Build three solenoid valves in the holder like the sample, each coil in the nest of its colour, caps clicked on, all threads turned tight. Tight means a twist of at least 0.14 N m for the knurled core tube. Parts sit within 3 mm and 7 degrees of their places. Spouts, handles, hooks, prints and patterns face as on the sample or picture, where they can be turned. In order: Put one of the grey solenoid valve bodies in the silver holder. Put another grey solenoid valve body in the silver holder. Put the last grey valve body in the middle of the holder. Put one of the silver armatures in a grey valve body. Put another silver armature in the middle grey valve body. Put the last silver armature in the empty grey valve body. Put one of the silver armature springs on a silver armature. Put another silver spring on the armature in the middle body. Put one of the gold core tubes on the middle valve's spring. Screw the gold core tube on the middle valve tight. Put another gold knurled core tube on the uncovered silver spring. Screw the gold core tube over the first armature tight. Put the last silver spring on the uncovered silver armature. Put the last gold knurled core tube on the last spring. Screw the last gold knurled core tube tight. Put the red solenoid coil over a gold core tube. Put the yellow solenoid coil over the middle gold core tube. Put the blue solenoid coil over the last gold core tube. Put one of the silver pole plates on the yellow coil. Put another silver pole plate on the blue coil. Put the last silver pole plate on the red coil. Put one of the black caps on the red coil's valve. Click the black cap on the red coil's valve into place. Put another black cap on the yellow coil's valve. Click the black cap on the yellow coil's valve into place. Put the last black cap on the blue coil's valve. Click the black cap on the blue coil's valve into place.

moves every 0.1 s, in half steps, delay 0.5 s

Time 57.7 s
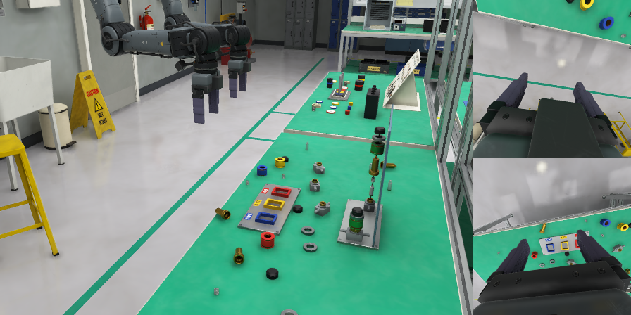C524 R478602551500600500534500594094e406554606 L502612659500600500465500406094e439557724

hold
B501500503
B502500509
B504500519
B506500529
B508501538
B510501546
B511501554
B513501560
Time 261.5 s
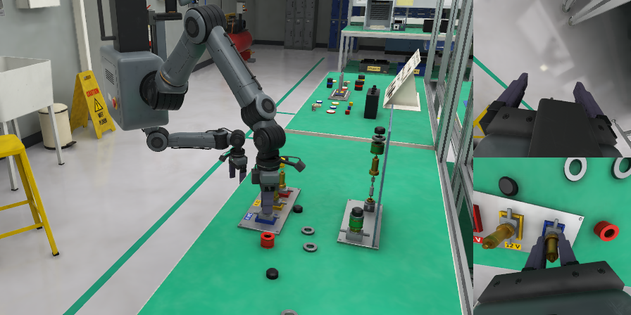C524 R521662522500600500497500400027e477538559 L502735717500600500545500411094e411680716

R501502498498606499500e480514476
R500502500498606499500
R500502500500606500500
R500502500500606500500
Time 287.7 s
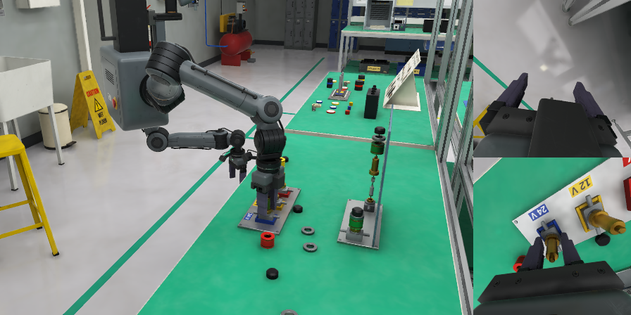C524 R521664522500600500559500581036e455559532 L502735717500600500545500411094e412680716

R500500500500398500500
R500500500500398500500e518472525
R500500500500400500500
R500500500500400500500
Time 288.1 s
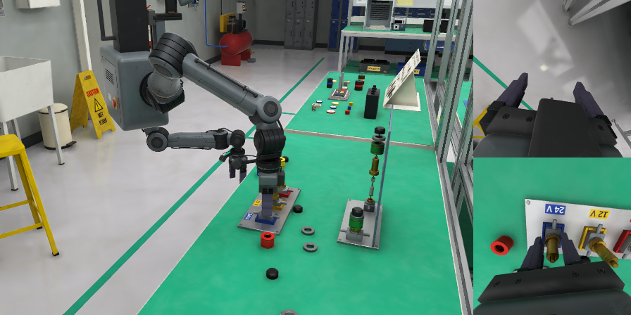C524 R521664522500600500497500600036e457554535 L502735717500600500545500411094e411680716

R500500500500402500500
R500500500500414500500
R500500500500434500500
R500498500501464498500
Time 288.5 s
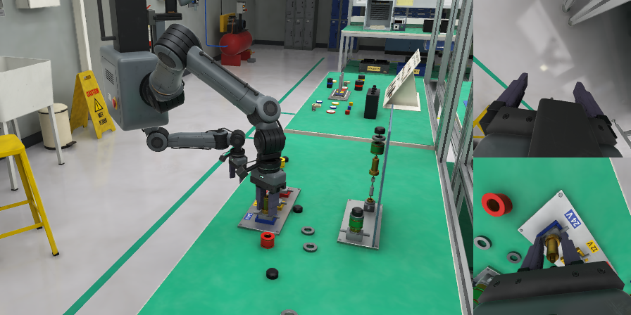C524 R521664522500600500428500569036e461549540 L502735717500600500545500411094e411680716

hold
R498500499500500500500
R500502500500500500464
R500500500500500500500
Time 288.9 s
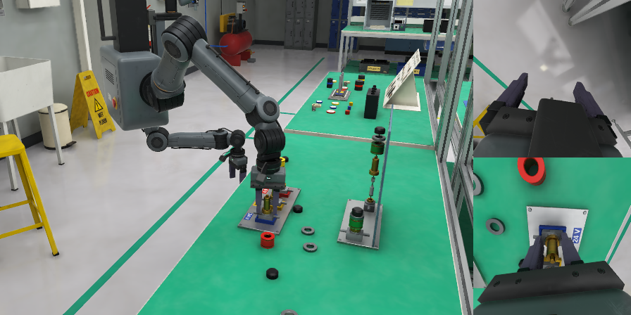C524 R521664522500600500400500504036e465545544 L502735717500600500545500411094e412680716

R500500500
hold
hold
hold
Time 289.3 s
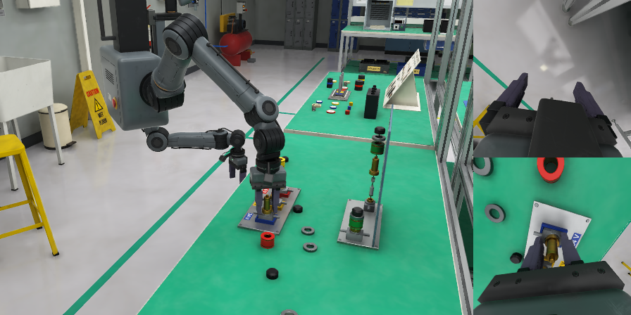C524 R521664522500600500401500488036e465544545 L502735717500600500545500411094e411680716

hold
hold
R500500500500534500500
R500500500500566500500e491510488
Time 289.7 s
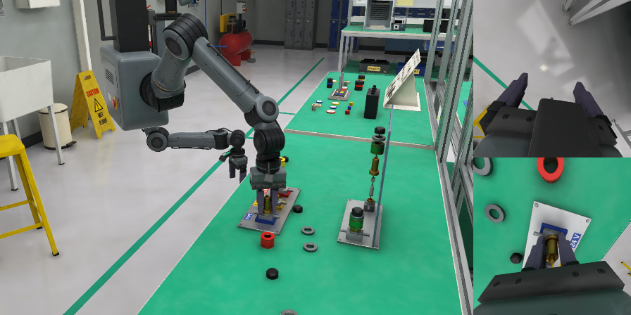C524 R521664522500600500401500488027e465544545 L502735717500600500545500411094e411680716

R500500500500576500500
R500500500500572500500
R500500500500546500500
R501500498500518500500
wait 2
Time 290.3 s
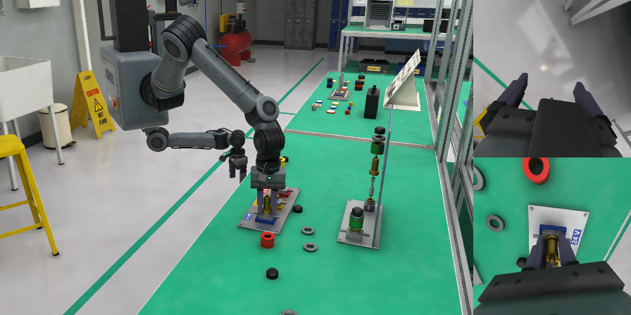C524 R521664522500600500401500512027e464545544 L502735717500600500545500411094e412680716

R500500500500502500513
hold
hold
R500500500500500500500
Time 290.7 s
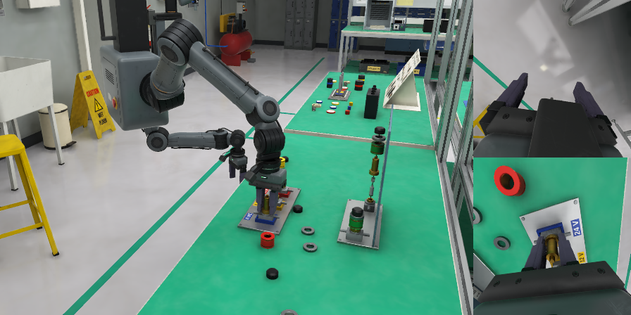C524 R521664522500600500411500545027e462547542 L502735717500600500545500411094e411680716

hold
hold
hold
hold
R500484500
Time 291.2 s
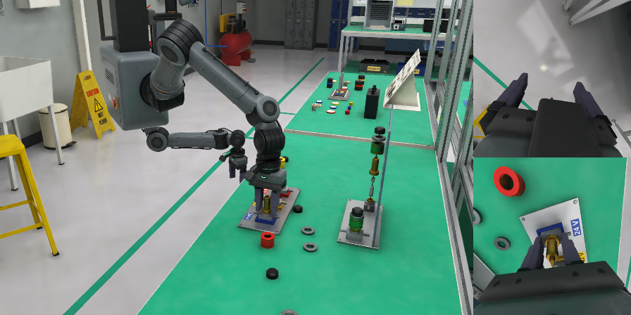C524 R521664522500600500411500546040e462547541 L502735717500600500545500411094e412680716

R500464500
R500444500
R500432496
R500436474
R498454450500500500515
R496478422
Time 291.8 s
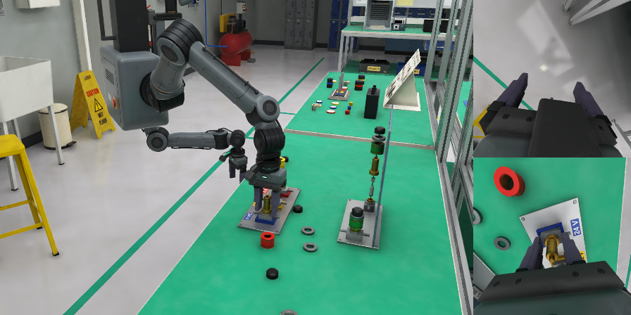C524 R521662522500600500411500545040e462547542 L502735717500600500545500411094e411680716

R494502403
R494530403
R496552415
R498562447
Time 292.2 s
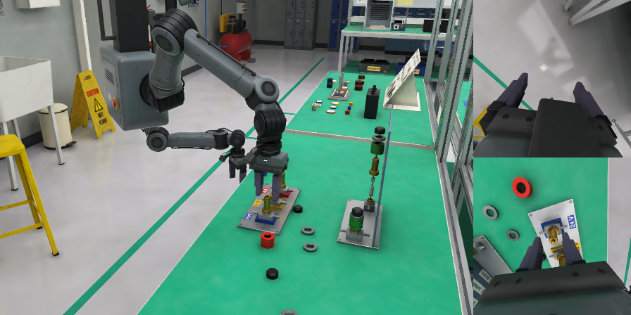C524 R521649520500600500411500545040e458541546 L502735717500600500545500411094e411680716

R499560476
R501542491
R501524498
hold
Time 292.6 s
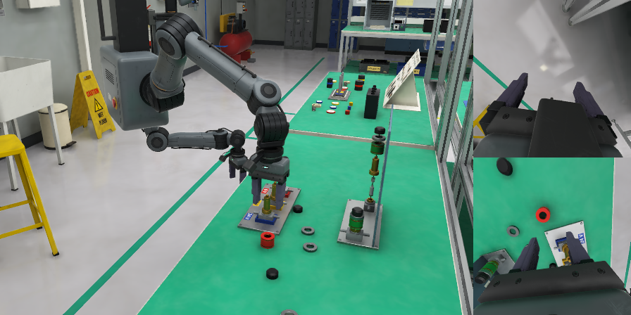C524 R520649501500600500411500545055e462545543 L502735717500600500545500411094e411680716

hold
R500500500
hold
R500502500
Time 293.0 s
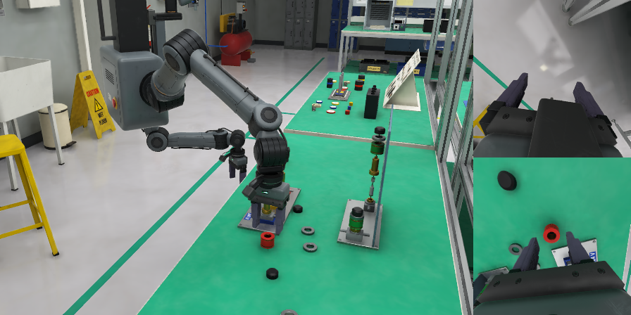C524 R519661493500600501411500545055e466553538 L502735717500600500545500411094e411680716

R500512500
R499522502
R499528502
R500532500
R500528500
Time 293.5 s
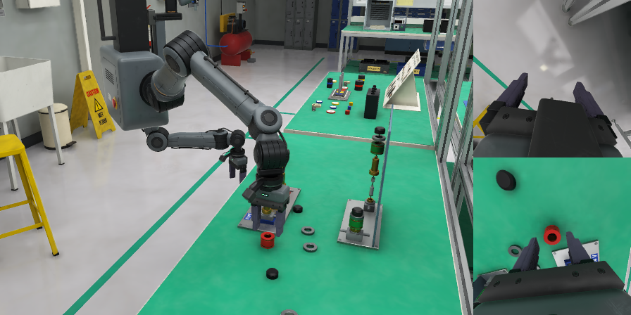C524 R519662493500600500411500545055e466554538 L502735717500600500545500411094e411680716

R500518500
hold
hold
R500500500500500500470
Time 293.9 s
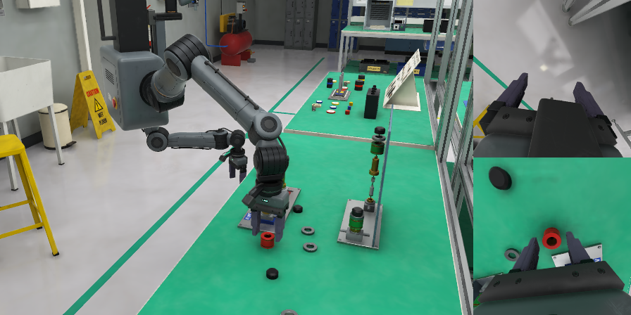C524 R519667493500600500411500545055e466556537 L502735717500600500545500411094e411680716

hold
hold
hold
hold
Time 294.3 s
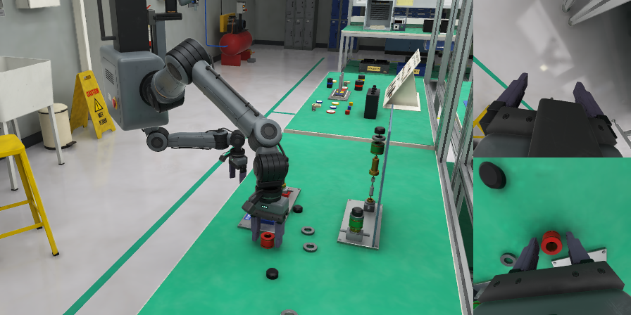C524 R519670493500600500411500545055e467559535 L502735717500600500545500411094e411680716

hold
hold
hold
R500484500e504486509
R502464501e501476514
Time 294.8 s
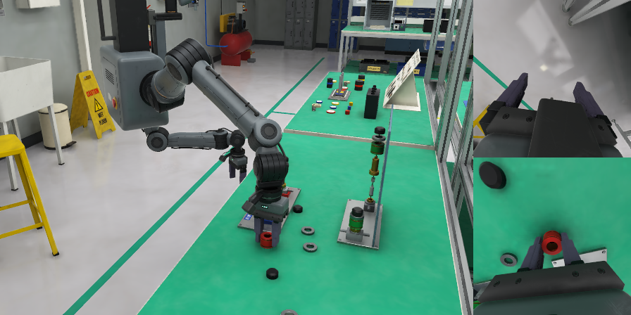C524 R519670493500600500411500545036e467559535 L502735717500600500545500411094e411680716

R505440508
R506422520
R508416540
R514422561
R518438577
R520456590
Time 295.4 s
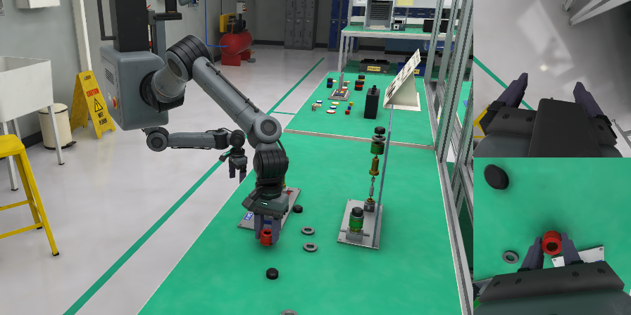C524 R519667493500600500411500545036e467556537 L502735717500600500545500411094e411680716

R522472598e486478515
R524482599e484502492
R523490601e487518480
R523496601e499526476
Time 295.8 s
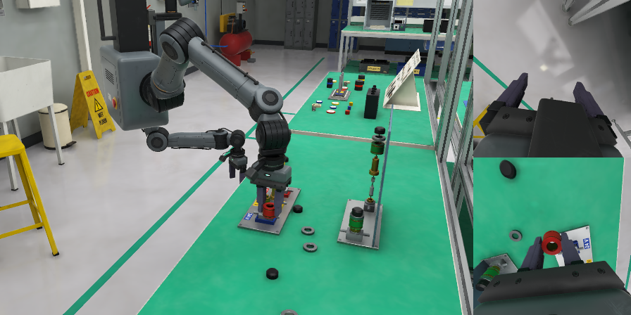C524 R521649502500600500411501545036e463545544 L502735717500600500545500411094e411680716

R524498602e512520484
R524500602
R524502599
R522504594
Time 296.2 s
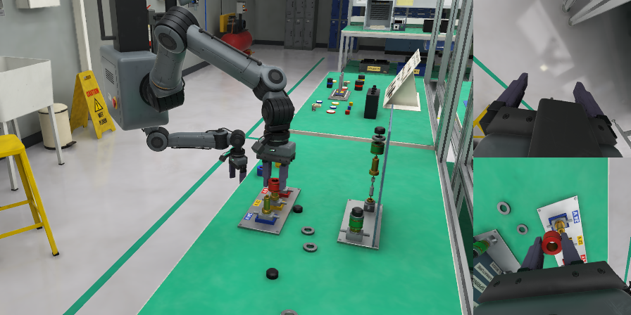C524 R526642523500600500411500545036e459540546 L502735717500600500545500411094e412680716

R518510577
R512514557
R507516530
R503512511
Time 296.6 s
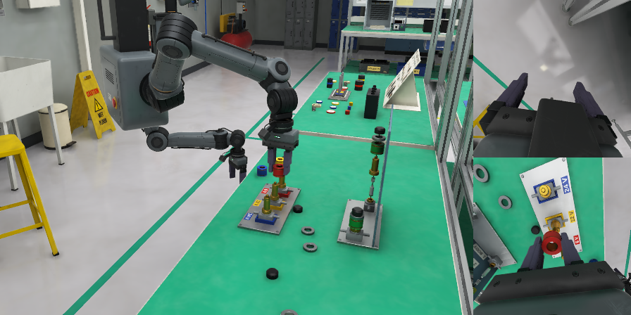C524 R532642545500600500411500545036e460544543 L502735717500600500545500411094e412679716

R501506503
R500502500
hold
hold
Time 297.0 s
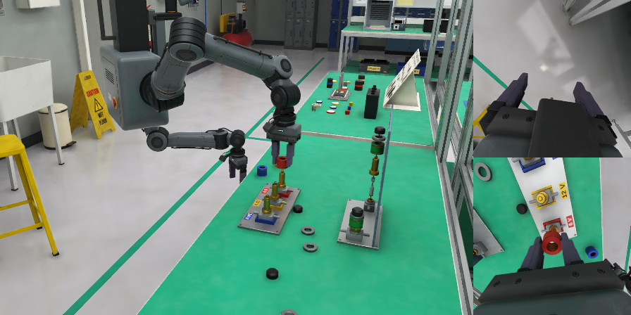C524 R536644562500600500411500545036e467546544 L502735717500600500545500411094e412679716

R501510498
R501520498
R500522500
R500518500
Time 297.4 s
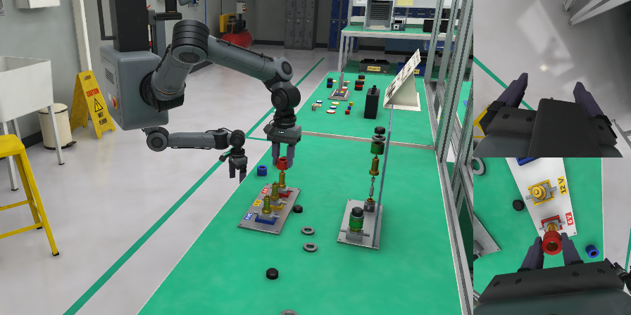C524 R536645564500600500411500545036e468547544 L502735717500600500545500411094e411679716

R500520500
R500526500
R500532500
R500534500
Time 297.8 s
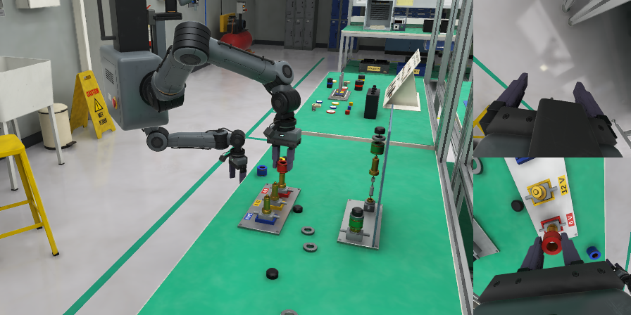C524 R536648563500600500411500545036e469548543 L502735717500600500545500411094e411679716

R500528500e512508500
R500516500
R500506500
hold
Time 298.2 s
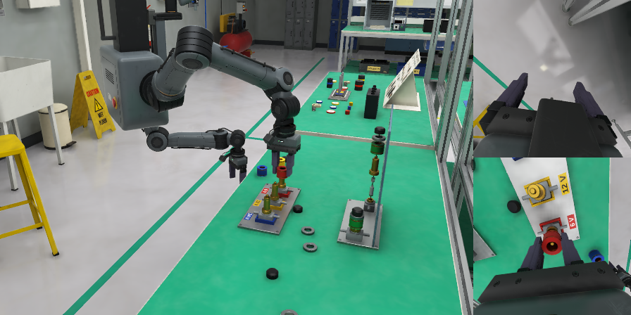C524 R536654563500600500411500545036e471551542 L502735717500600500545500411094e411679716

hold
R500500500500500500515
hold
hold
